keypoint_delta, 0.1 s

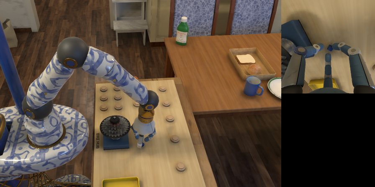R 18 949 780, -9 99 8, 73 12 -67, 27, tips 0 -22 147, 18 11 147, -18 11 147. Base. Camera 995, 1 66 75, 100 -1 0

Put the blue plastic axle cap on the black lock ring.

R499501500504501497497500503t500500500i500500500m501500500 B500500500
